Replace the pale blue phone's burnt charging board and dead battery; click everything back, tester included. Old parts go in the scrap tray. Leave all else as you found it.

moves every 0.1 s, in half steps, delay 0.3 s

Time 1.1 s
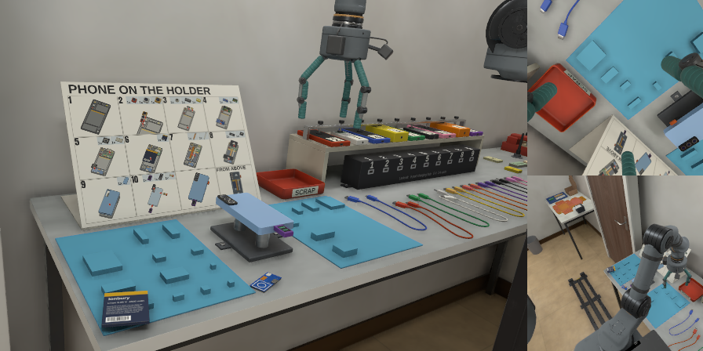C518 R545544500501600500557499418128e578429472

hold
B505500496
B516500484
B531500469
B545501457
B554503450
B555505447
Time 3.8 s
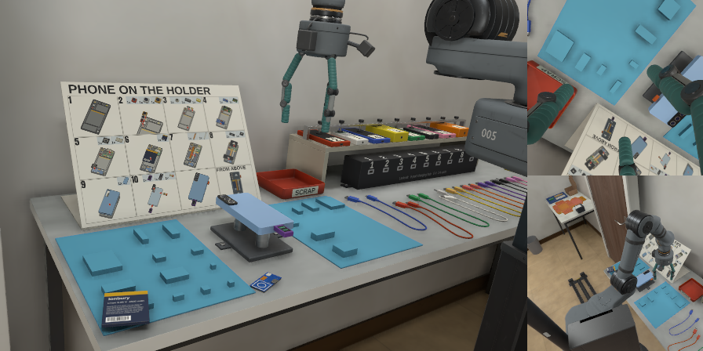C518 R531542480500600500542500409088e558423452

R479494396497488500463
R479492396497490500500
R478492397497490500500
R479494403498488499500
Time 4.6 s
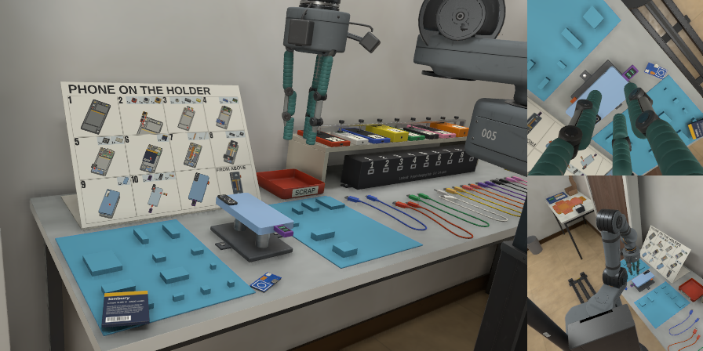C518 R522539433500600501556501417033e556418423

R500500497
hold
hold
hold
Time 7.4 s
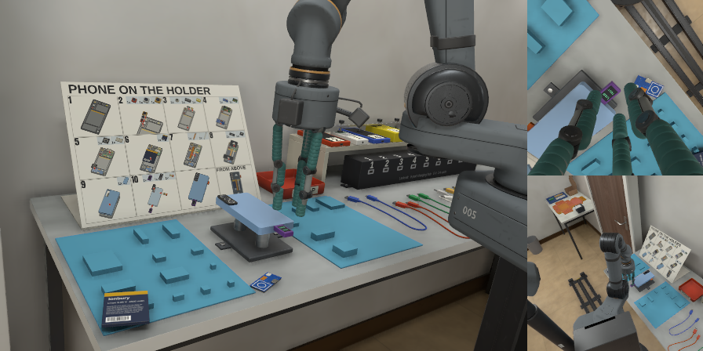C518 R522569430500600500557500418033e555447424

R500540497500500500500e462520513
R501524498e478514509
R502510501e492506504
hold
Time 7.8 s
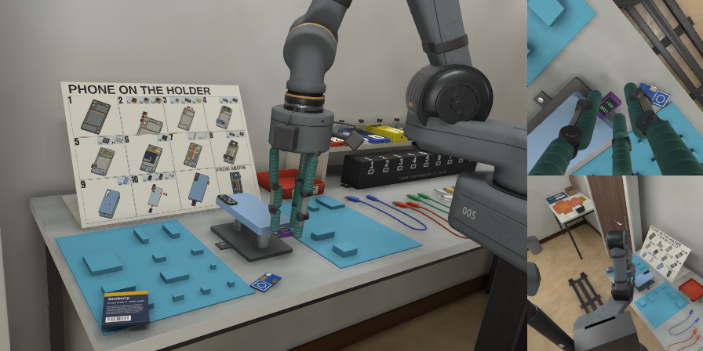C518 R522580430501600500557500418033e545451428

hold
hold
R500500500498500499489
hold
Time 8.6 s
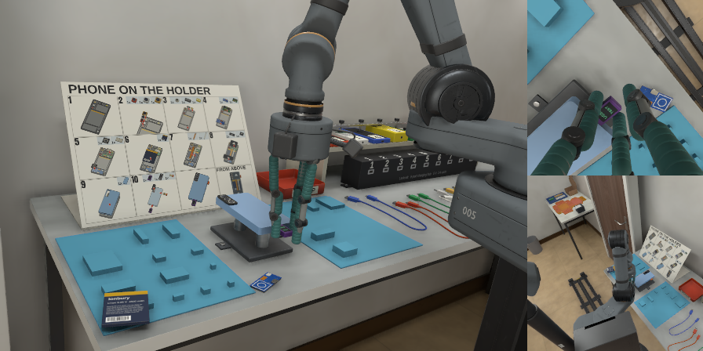C518 R522581430501600500557499418025e544452429

hold
hold
R502500497500500500491
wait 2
R504500495
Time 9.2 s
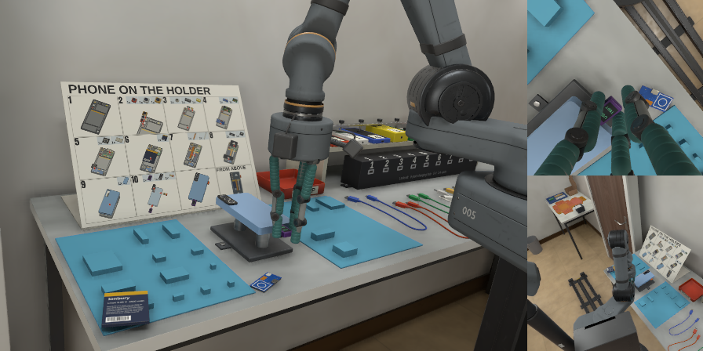C518 R522581430501600500557499418024e544452429

R507500490e507502498
R511500483e510502497
R513500480e511500496
R512500481e512500497
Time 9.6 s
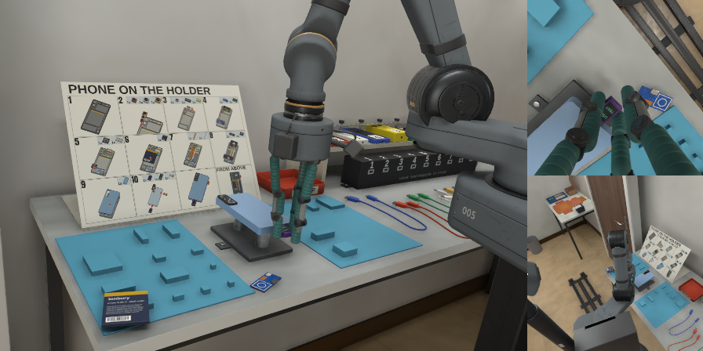C518 R522581429501600500557500418023e545452429

R511496489e517498501
R513490500498500499508e521496506
R514482518e535492520
R514474534500500500500e545490530
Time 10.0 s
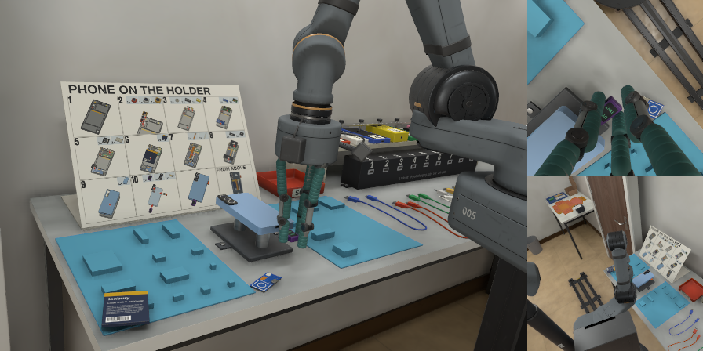C518 R525580426501600500557500418023e548452428

R515480539e540494531
R514492541e528500529
R517500551e526506535
R521504564e527508544
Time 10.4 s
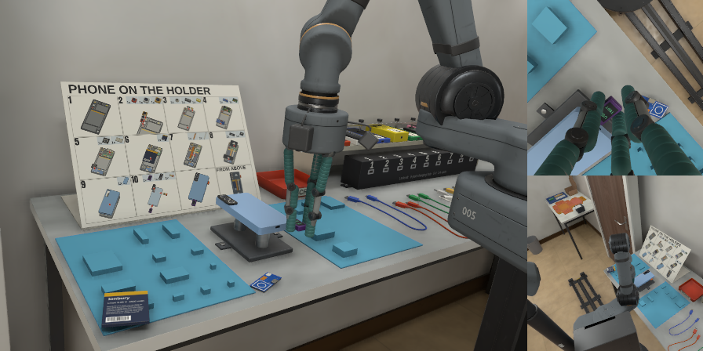C518 R528576432501600500557499418024e556450433

R527512576e525512550
R529522580
R530532586502500501500
R530536592
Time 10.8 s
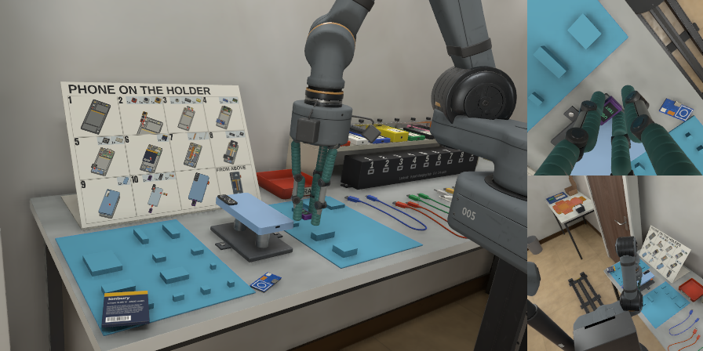C518 R532577445501600499557499418024e562452442

R534536594
R535536592
R530534589e501526564
R526530581e496522560
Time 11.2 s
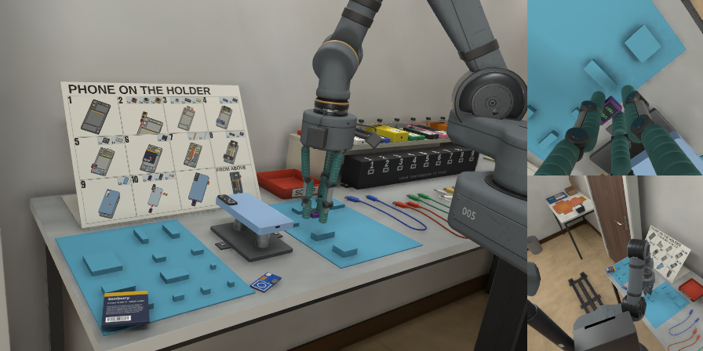C518 R540586467501600499557499418024e562457456

R519522557e494514544
R513514535e498510526
R505506516e501504508
R501500506e499500502
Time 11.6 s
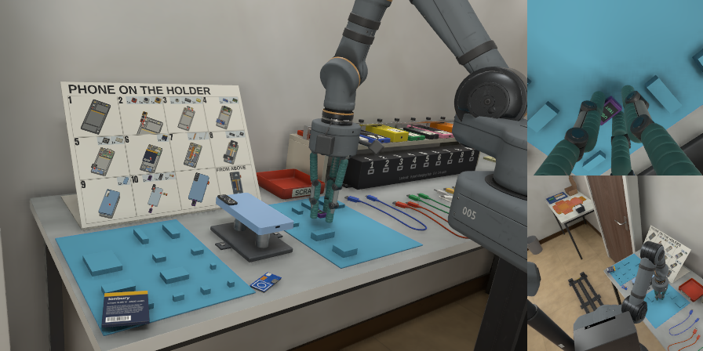C518 R545591481500600499557499418024e562462469

hold
hold
hold
R501506498
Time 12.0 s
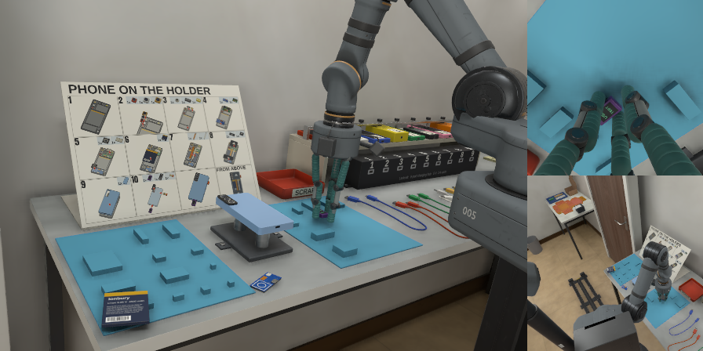C518 R545592484501600500557499418024e562463471

R502512497
R502514497
R501512498
R500506500
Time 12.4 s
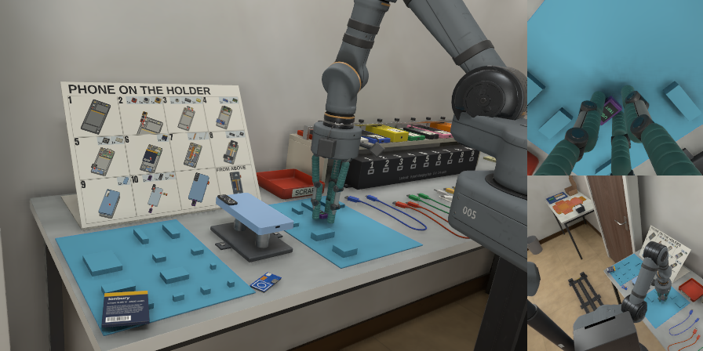C518 R546594483501600500557499418024e561464471

R500504500502500501510
R500504500502500501508
hold
hold
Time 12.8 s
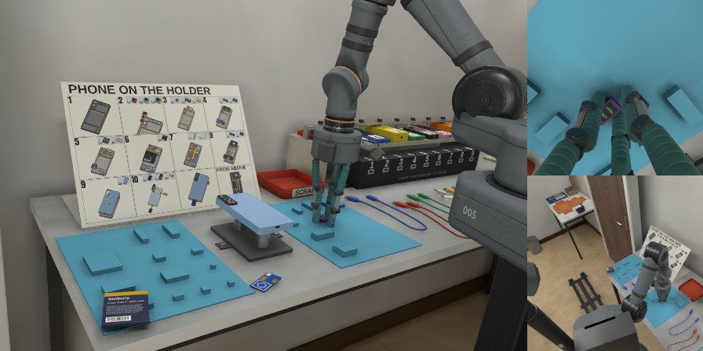C518 R546594483500600500557500418025e561465472

R500504500500500500500
hold
hold
hold
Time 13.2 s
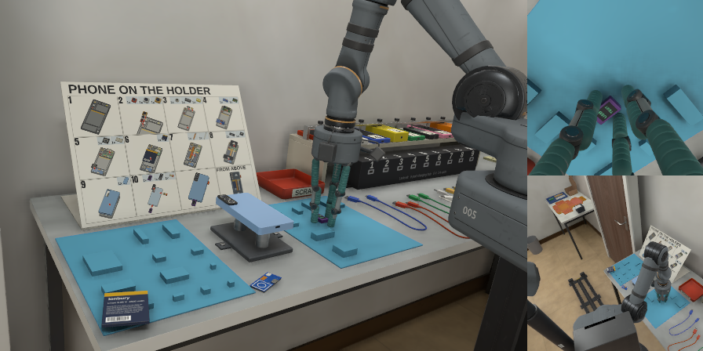C518 R546594483500600500557500418032e561465472

R498492499499502502500
R496478499498508503500
R484470495493524510500
R470472490485540516496e529486502
R461478488479550521500e523492513
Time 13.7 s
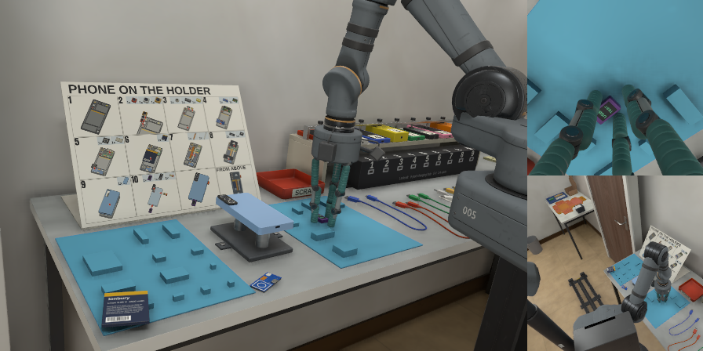C518 R546593483500600499556499417032e563463471

R456484489474554523500e518498519
R455486490471554521500e512502524
R456484489471554518500e507506523
R456484489467554517500e508508526
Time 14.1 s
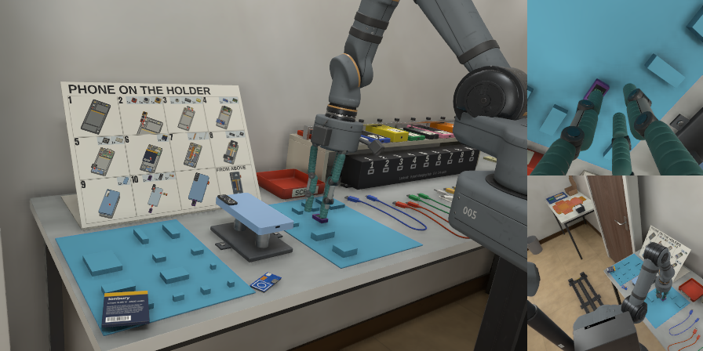C518 R538587480483598488523492403028e567461473

R457484487463552515500e509514527
R457484487462550513500e508518529
R459484488460548512500e501518531
R459484488457548510500
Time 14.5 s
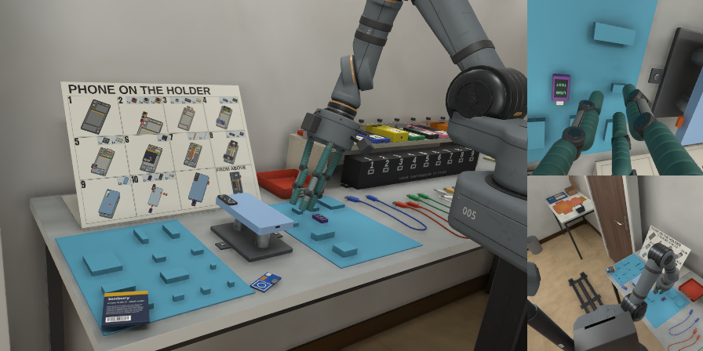C518 R528584477465590475485468406028e569463478

R457484487454546507500
R460482487452542506500
R463484489455538506500
R472488491464528505500
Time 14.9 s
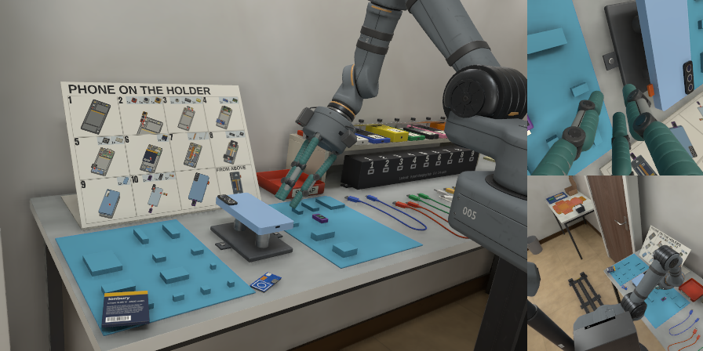C518 R520581475450579465461443428028e568468484

R479492494475518503500
hold
R498498499497502500500
hold
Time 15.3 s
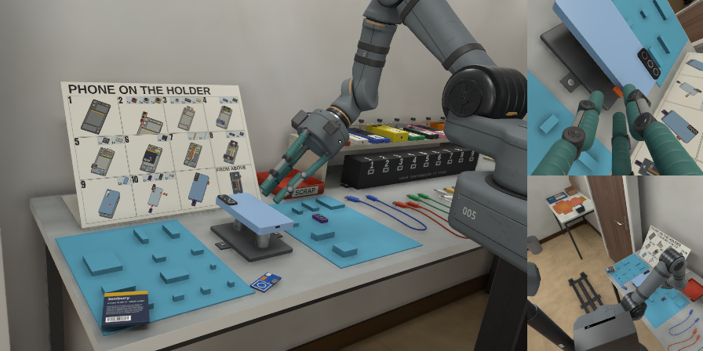C518 R513578473438566457448425460028e568473489

hold
R490508493
R482514484
R482516484
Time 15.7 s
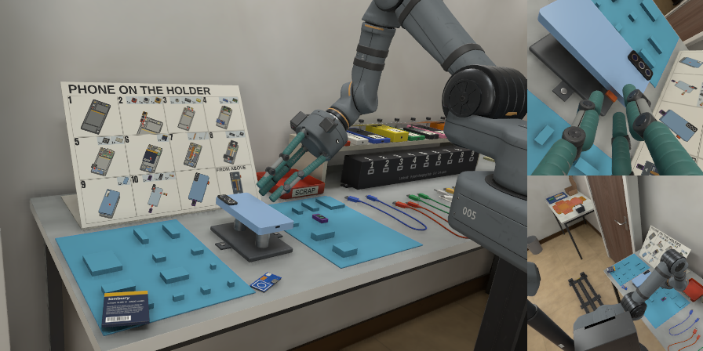C518 R512577472437564456447423463028e568473490

R486512489
R494506495
hold
hold
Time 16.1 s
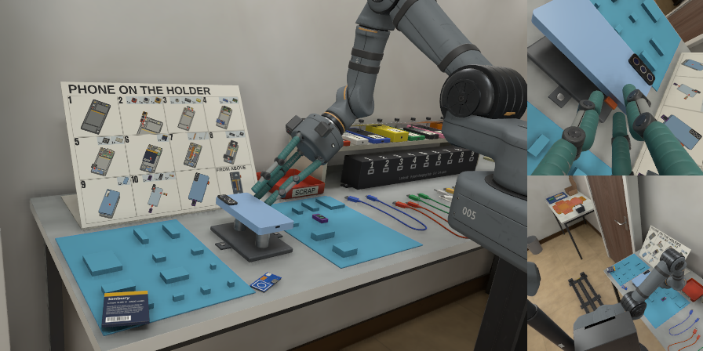C518 R508580469437564456447423463028e563476489

R500500500500500500490
hold
hold
hold
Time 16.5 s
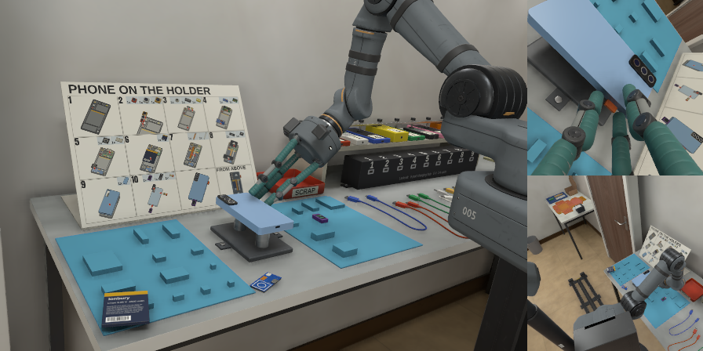C518 R508580469437564456447423463027e563476489

hold
hold
R501500498500500500490
R503500500
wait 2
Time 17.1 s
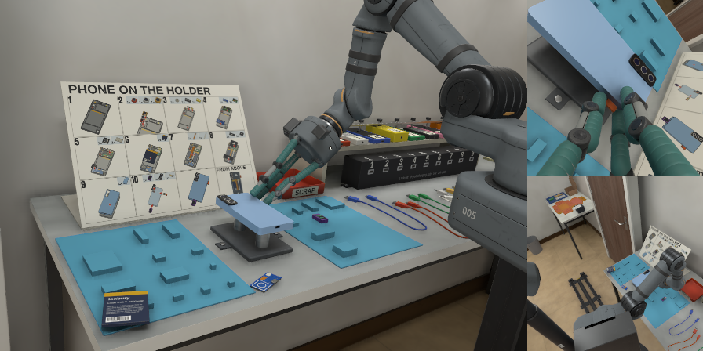C518 R508580469437564456447424463021e563476489

R509498505
R517498511
R523498516
R528500516
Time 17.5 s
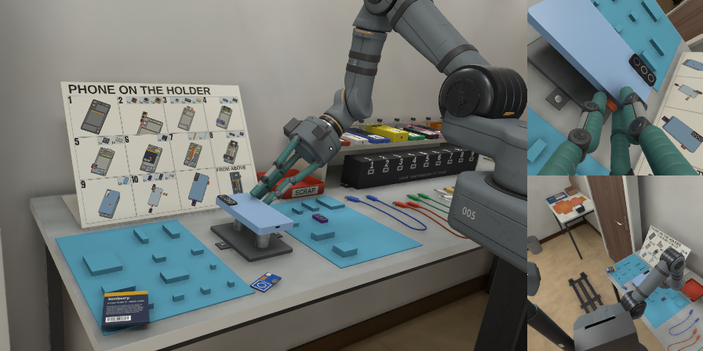C518 R509581470437564456447423463020e563476490

R527500518
R525500517
R529508512
R540518511500500500508
